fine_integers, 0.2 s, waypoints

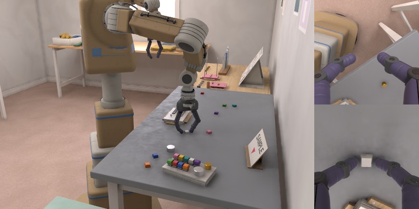R 277 -334 855, 0 0 -100, -100 6 0, 26, tips 0 -21 146, 0 21 146. L 305 321 1062, 0 1 -100, 94 33 0, 32, tips 0 24 147, 0 -24 147. Base. Camera -132 -1377 1378, 24 91 -34, 97 -26 -1
27688,-33366,85547,21459,-22869,-11,2568,0,-2149,14566,0,2079,14641,30547,32067,106197,-18155,-25596,-82,3155,0,2416,14653,0,-2399,14704,0,0,0

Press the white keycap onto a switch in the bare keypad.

27744,-33391,85459,21458,-22891,21,1744,0,-1749,14565,0,1579,14641,30557,32025,106204,-18155,-25592,-74,3185,0,2412,14656,0,-2397,14698,2,1,1
